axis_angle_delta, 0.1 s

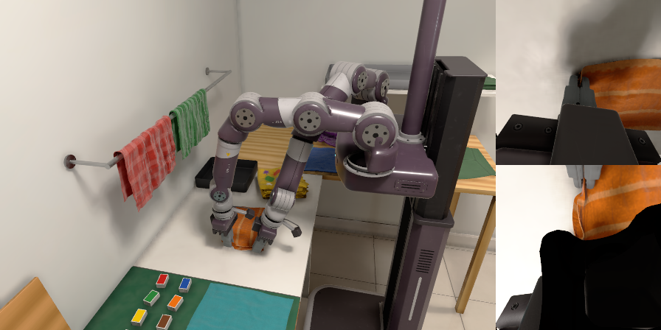R 374 208 779, 38 0 -93, 16 -98 7, 5. L 478 199 775, -2 -7 -100, -11 -99 8, 5. Base. Camera 128 1053 1565, 26 -84 -48, -96 -27 -5

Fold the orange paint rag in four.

right position: 0.0 -0.5 0.8; rotation: 0.94 0.35 -0.01 1.1; gripper: 0.7
left position: 0.1 -0.4 0.9; rotation: 1.00 -0.09 -0.04 0.4; gripper: 0.0
base: 0.0 0.0 0.0
